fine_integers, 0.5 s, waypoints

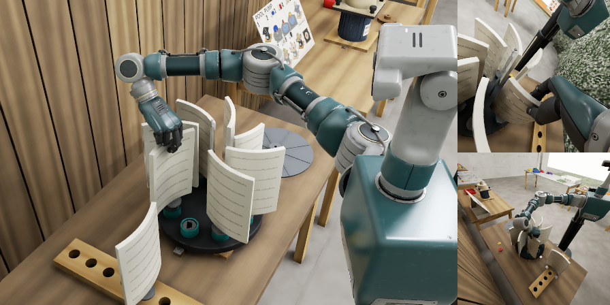R 486 -402 1012, 0 1 -100, -79 62 1, 7, tips 15 34 124, 24 56 126, 6 56 125, -10 43 56, -22 42 51. Base. Camera 337 551 1801, -1 -76 -64, -100 -3 4
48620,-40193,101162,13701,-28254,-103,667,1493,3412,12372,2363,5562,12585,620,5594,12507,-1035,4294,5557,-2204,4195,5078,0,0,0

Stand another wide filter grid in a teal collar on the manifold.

49186,-40236,100022,13624,-28113,-144,0,2356,8412,8976,1639,2382,10691,418,2999,10785,-1070,4244,5609,-2134,4108,5160,-3,0,0
